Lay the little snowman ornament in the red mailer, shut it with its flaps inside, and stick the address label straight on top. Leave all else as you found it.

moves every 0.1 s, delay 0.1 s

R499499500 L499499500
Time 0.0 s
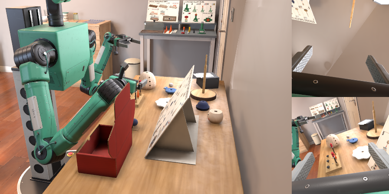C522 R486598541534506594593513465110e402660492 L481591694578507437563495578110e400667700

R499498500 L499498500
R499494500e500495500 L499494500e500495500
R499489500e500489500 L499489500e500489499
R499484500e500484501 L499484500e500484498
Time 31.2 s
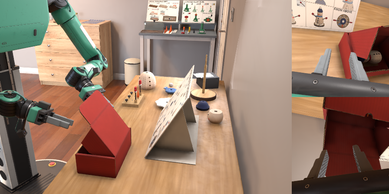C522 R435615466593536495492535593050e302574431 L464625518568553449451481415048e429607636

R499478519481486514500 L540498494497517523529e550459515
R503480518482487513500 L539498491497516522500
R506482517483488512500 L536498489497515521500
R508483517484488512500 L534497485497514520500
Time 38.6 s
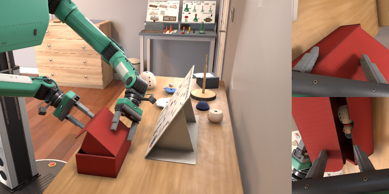C522 R445627490577563486439578512054e351558429 L478633477476564427442430458086e457586603

R500510500502500509500 L497500502500502498500
R501510499500500505500 L497501502499503497497
R503510499 L497501503499504497500
R503510499500500501500 L497502503499505496494
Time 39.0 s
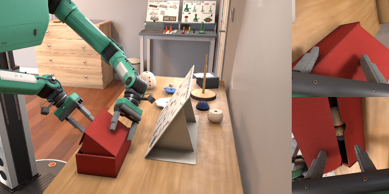C522 R445631490570571488430571513057e354555429 L477633477476564427438432461085e457586604

R501510499 L496503504498506494500
R499511500e504503503 L496503505497507492492
R498511500 L496503505497507492500
R498510500 L496504504498507493500
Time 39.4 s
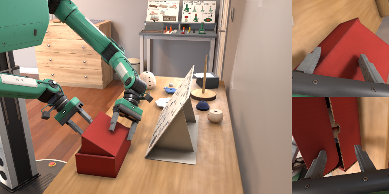C522 R444636491569571488430570514057e354557430 L476634478476563426428438470078e456587605

R498509500 L496504502499506493500
R499507500 L496504501499505494495
R498505500 L496504500499506494500
R496502500 L496505499498507493500
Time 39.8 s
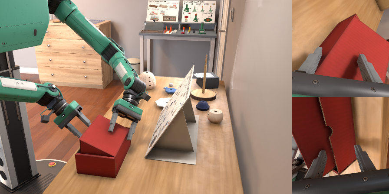C522 R443640491569571488430570514057e354559431 L476635479476563426420444478073e456587606

R495501501 L495506499498507492500
R495499501 L495507499499507492495
R492496501 L495508499499507491500
R487494502 L496506499498506491500
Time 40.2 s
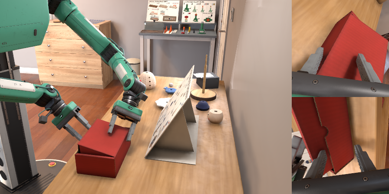C522 R441640491569571488430570514057e353560431 L475636478475563427413452488068e456587605

R481490503 L496505499498506492500
R480485504 L497504499498506492497
R483483503 L498504499498506493500e501498495
R488485503 L498503499499505494500
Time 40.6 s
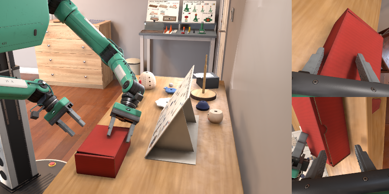C522 R433635492569571488430570514057e348559428 L474637477476563426408462498065e455588604

R494491502
hold
hold
hold
hold
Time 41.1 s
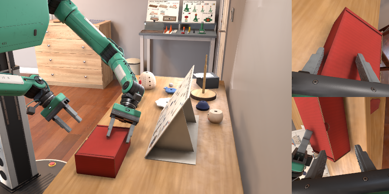C522 R431632493569571488430570514057e346557427 L474638477476563427406465501065e456587604

R501498497500499500460e503492498 L502489501
R503496493500499501460e502489496 L505476502
R505493490500498502460 L511462508501499497500
R505493488500497502472 L515457519504498495500
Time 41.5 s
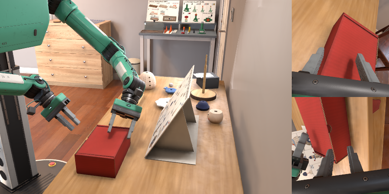C522 R432631491568572489429569513017e347555426 L476631477476564427406466500065e457585605

R506492485500496502500 L520463536507496492500
R506491484500496502500 L524473551509494490500
R507491484500496502500 L526478558510494489500
R507492484500496502500 L525480560511494488500
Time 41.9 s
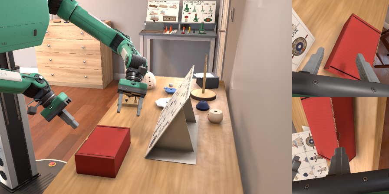C522 R435628484567574493427567508000e345548423 L485617494491574434403479490065e466576619

R507491483500496502500 L523484561511494487500e510474544
R507491483500496502500 L522487563512494487500
R507491483500496502500 L521490565512494488500
R507491483500496502500 L520492566511493488500
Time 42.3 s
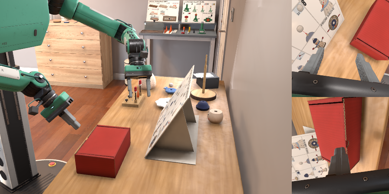C522 R439625476565576497424565504000e344540421 L496610521512584447402501479065e470565639

R507491484500496502500e504479498 L518495566511493488500
R507492484500496502500e505476498 L517496566511494488500
R507492483500496502500e505478499 L517497567512494488500
R506492483500496503500 L516498567512493488500
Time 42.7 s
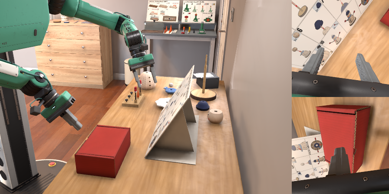C522 R442622469563578501422563499000e344531419 L504608550532587463407522471065e467556659

R506492484500496502500 L515498566511493488500
R506492485500496502500 L515498567511494487500
R504494488500497502500 L516498568511494487500
R503495492 L516499566511493488500
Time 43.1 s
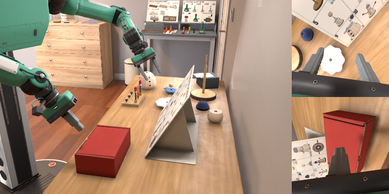C522 R445618462560580505420560494000e346522419 L511607580551584482416544468065e460547677

R501497496 L517499565512493488500
L518499565512493488500
L521500565511493487500
L524500563511493487500
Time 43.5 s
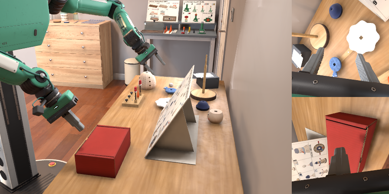C522 R446618461560580505420560494000e347519420 L519607609567575502429564469065e451537689

L527500562512493487500
L531501559512493486500
L536503556512493486500
L540505552512493487475e506509493
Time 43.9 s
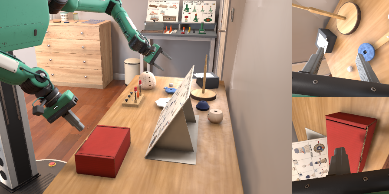C522 R446618461560580505420560494000e347519420 L532608635579558521447581476065e447532695

L546506546512493487500
L550507539511493487500
L552509536511493487500
L551510533511494488500
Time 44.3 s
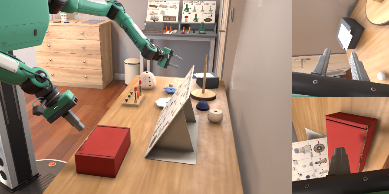C522 R446618461560580505420560494000e347519420 L553612656585537538466593487040e450538691

L544519528509495489500
L534528521506496492500
L520530511503498496500
L508526503501499498500e508522475
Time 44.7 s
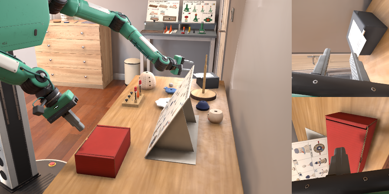C522 R446618461559580505420560494000e347519420 L571622668586520547479598497040e456554678

L501515500
hold
hold
hold
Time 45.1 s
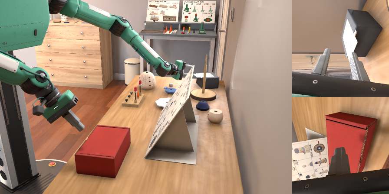C522 R446618461560580505420560494000e347519420 L572627668586519548480598497040e458559672

L499499499
hold
R498500499 L499498498
L499498498
hold
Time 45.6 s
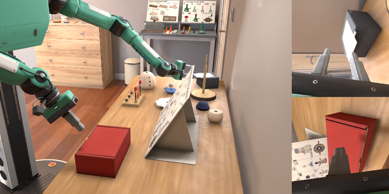C522 R446618461559580505420560494000e347519420 L573628667586519548480598497040e458560672

hold
L503509503
L507518506500499500500
L509518507
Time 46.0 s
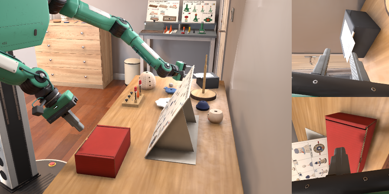C522 R446618461560580505420560494000e347519419 L574631668586519548480598497040e458561670

L510512507
L510506507
L510502507
L511500507
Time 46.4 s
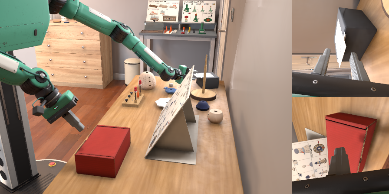C522 R446618461559580505420560494000e347519420 L579636672585519549480598497040e460567662

L510500505
L505500503
hold
hold
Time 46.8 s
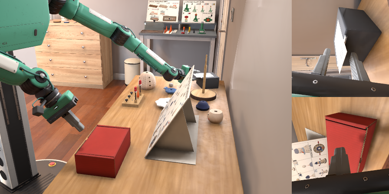C522 R446618460559580505420560494000e347519419 L583637674585519549480598497040e461570655

L498497500
hold
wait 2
L499497500
hold
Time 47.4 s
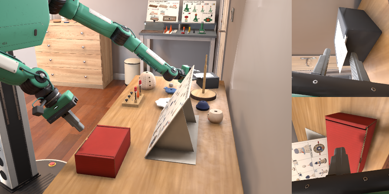C522 R446618461560580505420560494000e347519419 L583637674585519548480598497040e461570656

hold
L498498500
hold
L498498500500500500460
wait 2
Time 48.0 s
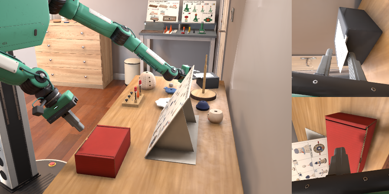C522 R446618461560580505420560494000e347519419 L583637674585519548480598497021e461570656

hold
hold
hold
L498494499
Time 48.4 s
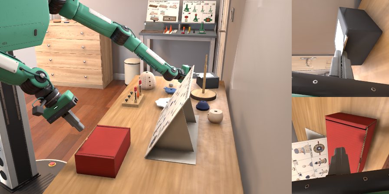C522 R446618461560580505420560494000e347519419 L583637674585519548480598497000e461570656

L497488499
L495479498
L493470498
L487463497
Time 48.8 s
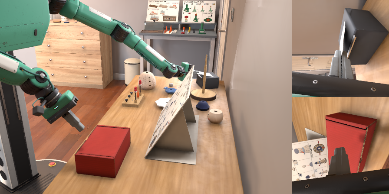C522 R446618461560580505420560494000e347519419 L582631673585519549480598497000e461566661

L475459493
L463459487500501500500e488464541
L454464480500503500500e487464536
L450472473500507500500
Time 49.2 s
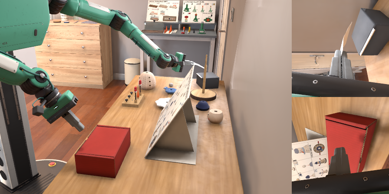C522 R446618461560580505420560494000e346519419 L570614669586520548480598496000e456552679

L449481467500511500500
L449486461500514499500
L450489457500517499500
L451491454500518500500
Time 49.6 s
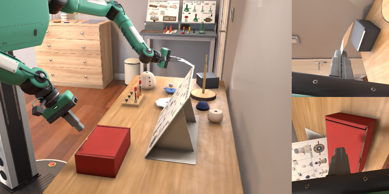C522 R446618461560580505420560494000e347519420 L548606654593519532480598500000e449539691

L454493451500518500500
L458495447500518499500
L462495442500518499500
L465496439500518500500
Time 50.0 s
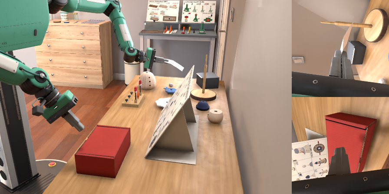C522 R446618461560580505420560494000e347519420 L529604632598519506480598506000e446534695

L468497437500519500500
L470498437500519499500e509515488
L472498436500518499500
L473497434500518500500
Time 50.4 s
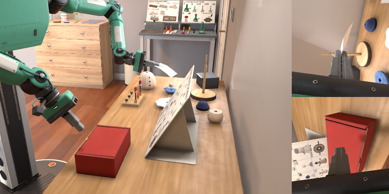C522 R446618461560580505420560494000e347519420 L516603605596519480483598511000e447539692

L474499436500518500500
L475498435500518500500
L475499435500518500500
L476499436499517500500e514523473
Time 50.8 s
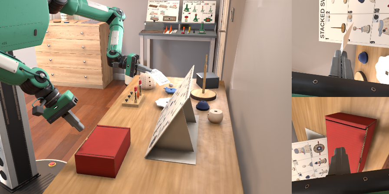C522 R446618461560580505420560494000e347519420 L506602576587519456486598515000e452548685

L475500435499517500500e515522470
L474500435500518500500e514522468
L474501437500518500500e513520467
L473502438500518500500e512520464
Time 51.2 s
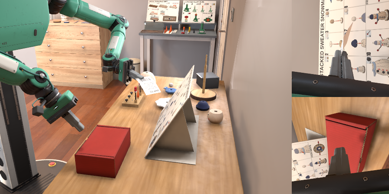C522 R446618460560580505420560494000e347519420 L495603548573519435490598518000e458558673

R499499500500499500500 L471504438500518500500e512519461
L471506439500517500500e512517459
L471507440500517500500
L468510441500518500500
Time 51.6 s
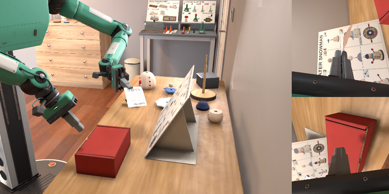C522 R446618460559580505420560494000e347519420 L483605520554519418496598519000e463566657

L467512443500518500500
L466515445501517500500e504514454
L466517447501517500500e502513453
L471520455500515500500e496517460
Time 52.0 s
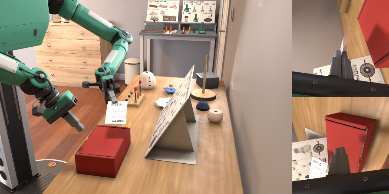C522 R446618460559580506420560494000e347519420 L469611495531519407502598520000e465574638

L478523468500511501500e489520470
L486523482500506501500
L494518494500502500500
L499513501
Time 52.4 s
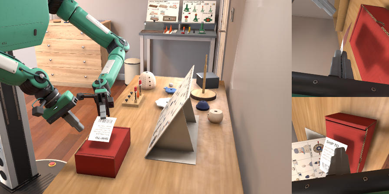C522 R446618460559580506420560494000e347519420 L461620482517519403504598520000e461582625

hold
L500500501
hold
hold
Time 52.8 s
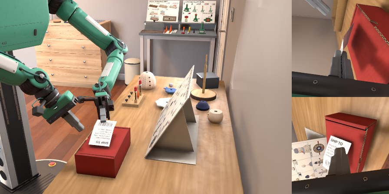C522 R446618460559580506420560494000e347519420 L461622482517519403504598520000e459585625

hold
hold
L500500502
hold
